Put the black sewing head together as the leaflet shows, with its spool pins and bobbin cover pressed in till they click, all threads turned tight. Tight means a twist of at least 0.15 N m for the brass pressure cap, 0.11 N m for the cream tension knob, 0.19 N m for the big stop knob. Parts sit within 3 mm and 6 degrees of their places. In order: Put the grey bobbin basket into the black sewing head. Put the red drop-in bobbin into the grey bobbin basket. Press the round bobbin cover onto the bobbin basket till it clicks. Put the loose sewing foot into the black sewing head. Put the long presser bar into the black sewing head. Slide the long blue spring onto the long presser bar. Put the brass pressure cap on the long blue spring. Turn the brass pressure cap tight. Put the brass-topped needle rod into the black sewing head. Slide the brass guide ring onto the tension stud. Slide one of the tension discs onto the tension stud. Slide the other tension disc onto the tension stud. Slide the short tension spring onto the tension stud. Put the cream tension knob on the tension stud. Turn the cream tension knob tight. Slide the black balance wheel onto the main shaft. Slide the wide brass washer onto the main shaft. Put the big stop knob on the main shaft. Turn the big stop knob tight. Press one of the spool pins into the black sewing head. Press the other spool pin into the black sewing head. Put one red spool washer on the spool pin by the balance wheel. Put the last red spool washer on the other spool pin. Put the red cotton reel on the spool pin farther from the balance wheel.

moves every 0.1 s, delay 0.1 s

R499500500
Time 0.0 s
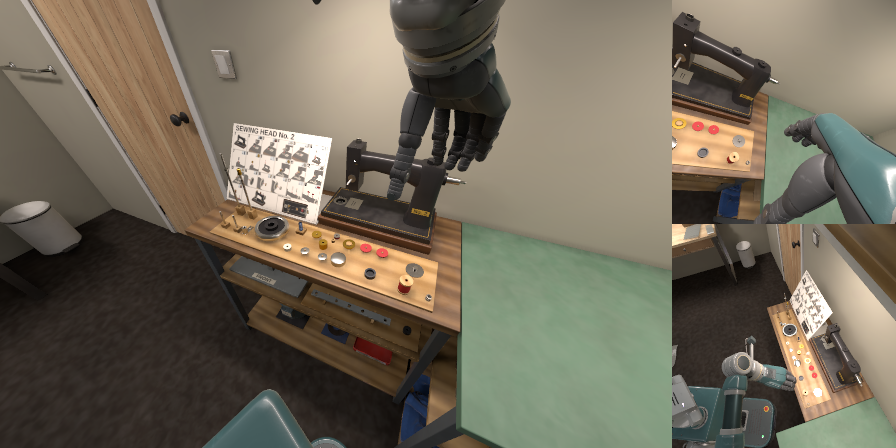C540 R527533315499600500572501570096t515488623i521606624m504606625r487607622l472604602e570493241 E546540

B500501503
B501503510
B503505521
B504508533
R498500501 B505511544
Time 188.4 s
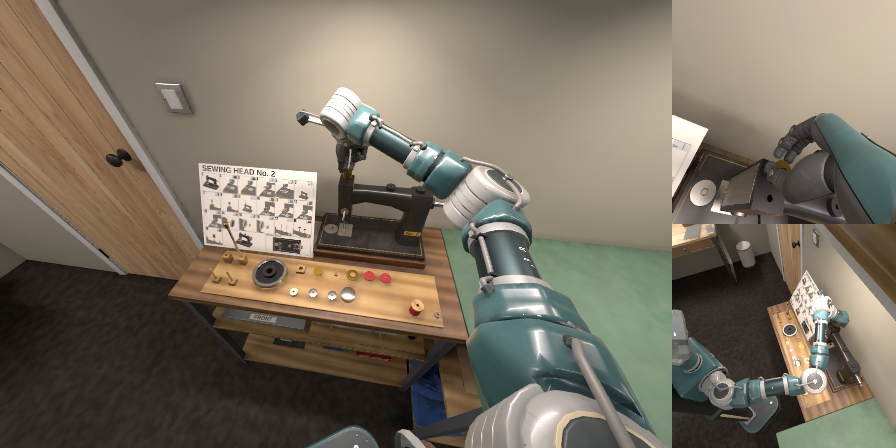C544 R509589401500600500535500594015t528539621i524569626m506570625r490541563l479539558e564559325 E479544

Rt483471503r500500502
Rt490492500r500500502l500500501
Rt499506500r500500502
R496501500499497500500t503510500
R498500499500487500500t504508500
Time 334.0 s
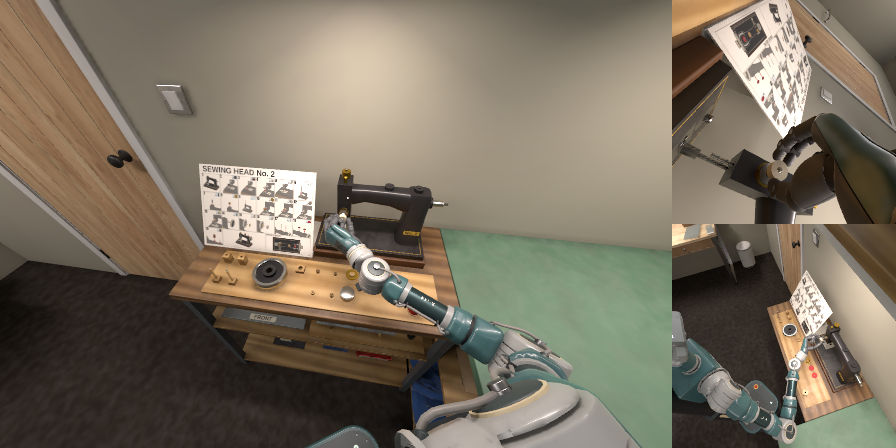C544 R505620379516500599401506516023t515526625i524563625m506564625r490541559l478541553e590608287 E479544

R501501498492501450500m500502500
R501500498491501449500t500499500i500503500m500503500r500499501l500500501
R500500497491500449500i500503500r500499504l500500502
R499499498491500448500l500500503
R499499499491500448500r500500504l500500503
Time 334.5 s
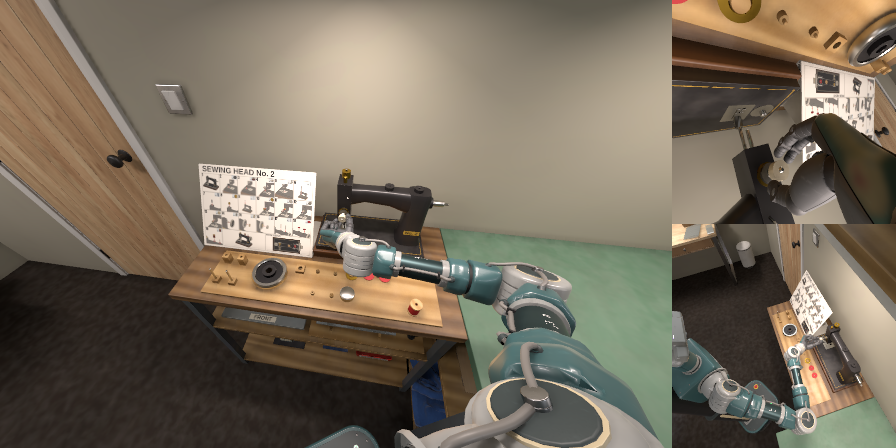C544 R505620379516499599443582510029t514524624i524567625m506568625r490540562l478541555e584592306 E479544

R499498499491501449500i500501500r500500503
R499498499492501450500l500500502
R499498498492501453500t501503500i500496500m500496500r500500502l501499503
R498499498493501460500t500504500m500495500
R498499499495501470500i500496500m500495500
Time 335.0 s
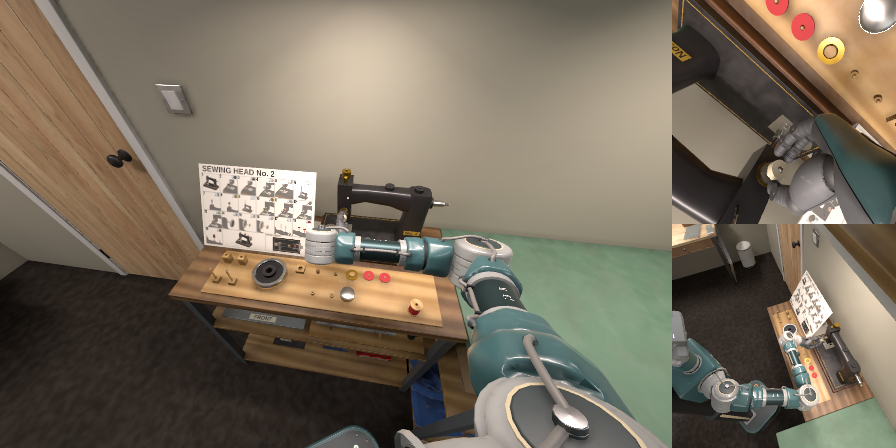C544 R506620378516501599526596495026t515526624i524566625m506567625r490540566l479540559e565589319 E479544

R499500499498500484500t500503501i500496500m500495500
Ri500496500m500495500
Rt500499500i500495500m500499500
R500499499501501505500t500503499i499499500m500498499
R499499499503501516500t501512497i499497499m500495498r500501498l500500498
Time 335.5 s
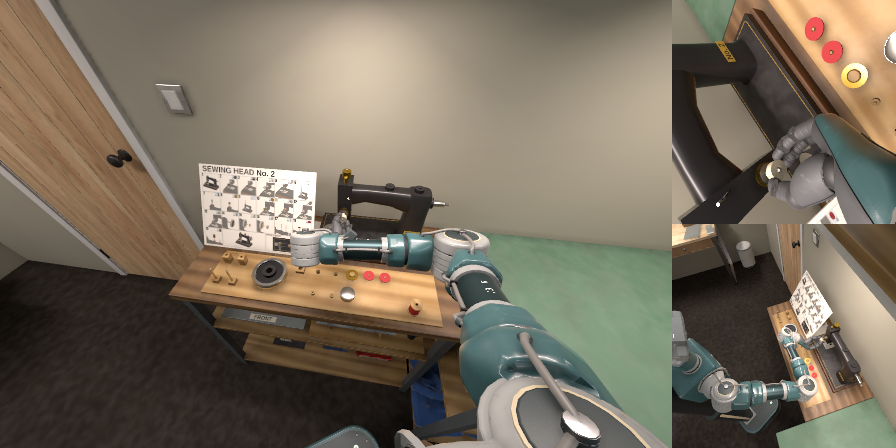C544 R505620378516500599545589492019t515527625i524561626m506562626r490540566l479540560e562589320 E479544

R500499499505500529500t502517496i498495498m500492497r500500497
R500500499507500541500t502515496i499494498l500500497
R500500499508500547500t502516495i499493497m499492496r500500497
R500500499508499550500t503518494i499492497m499491496r500500497l501500498
R500500499508499551500t503520493i498492497m499490495r500500497l501501498
